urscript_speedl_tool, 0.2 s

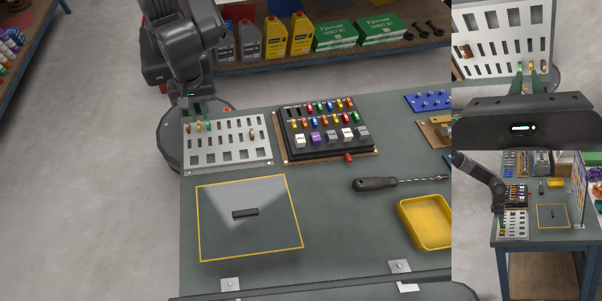R -119 514 426, 1 100 0, -100 1 -9, 19. Base. Camera 588, -8 86 51, 100 9 0

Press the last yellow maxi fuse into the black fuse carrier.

speedl(in_tool([-0.001, 0.053, 0.061, 0.00, 0.00, 0.00]), a=5)
rq_move(212)
set_base([0.000, 0.000, 0.00])
